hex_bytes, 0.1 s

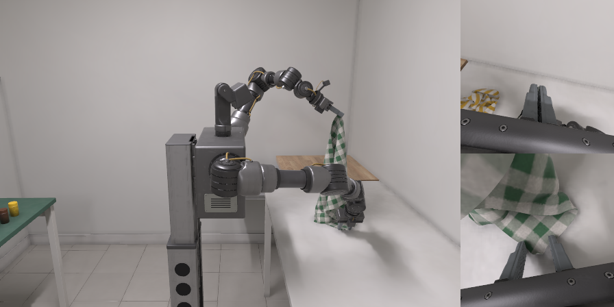R 519 754 1462, 1 84 54, 100 0 -1, 38. L 503 253 1595, 85 53 -1, -2 0 -100, 2. Base. Camera 1609, 0 26 96, 100 1 0

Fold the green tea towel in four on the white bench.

8008008007F78057FCA89800800800800800800F2E800800800
